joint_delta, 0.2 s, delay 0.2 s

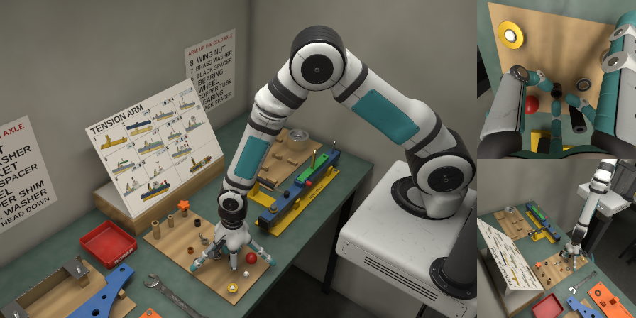R joints -30 47 115 0 17 76, 447 226 19, 0 0 -100, 70 -71 0, 29, tips 0 -22 132, 111 -36 131, 13 18 133, -14 18 133, -113 -37 129. Torso joints 834. Base. Camera -17 802 953, 49 -62 -61, -78 -63 2

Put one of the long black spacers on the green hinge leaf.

R499509493491503510486t500507500i503499497m495494500r505494500l500500500 B500500500
